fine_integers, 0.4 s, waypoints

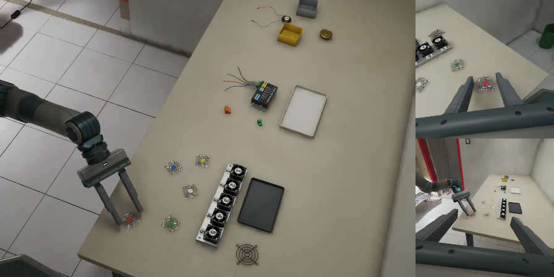R 422 -330 281, 41 84 -35, 87 -47 -11, 128. L 488 19 27, 26 -71 -65, -94 -35 0, 54. Camera 423 -638 1261, 23 55 -81, 95 -30 6
42177,-32971,28125,-18857,-10264,-12206,12800,48764,1910,2658,20410,-14234,9388,5377

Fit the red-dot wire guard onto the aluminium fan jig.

42177,-32963,28126,-18858,-10276,-12215,12800,48711,1710,2274,20433,-14235,9417,5377
